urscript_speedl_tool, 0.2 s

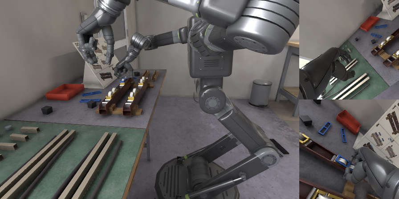R -146 282 976, 8 100 -3, -98 9 17, 11, tips 18 29 107, 18 64 107, 6 45 64, -10 42 57, -21 41 52. L -146 91 529, 0 100 1, 95 1 -33, 33, tips 15 -23 124, 24 -71 125, 6 -71 125, -10 -40 66, -22 -39 60. Base. Camera 1196, -1 38 92, 100 3 0

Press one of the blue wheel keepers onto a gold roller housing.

speedl(in_tool([0.000, 0.000, 0.000, 0.00, 0.00, 0.00]), a=5) # right
rq_move(221) # right
set_thumb([0.000, -0.015, 0.001]) # right
set_index([-0.002, 0.015, 0.000]) # right
set_middle([0.000, 0.000, 0.000]) # right
set_ring([0.000, 0.000, 0.000]) # right
set_little([0.000, 0.000, 0.000]) # right
speedl(in_tool([0.000, 0.000, 0.000, 0.00, 0.00, 0.00]), a=5) # left
rq_move(166) # left
set_thumb([0.000, 0.000, 0.000]) # left
set_index([0.000, 0.000, 0.000]) # left
set_middle([0.000, 0.000, 0.000]) # left
set_ring([0.000, 0.000, 0.000]) # left
set_little([0.000, 0.000, 0.000]) # left
set_base([0.000, 0.000, 0.00])
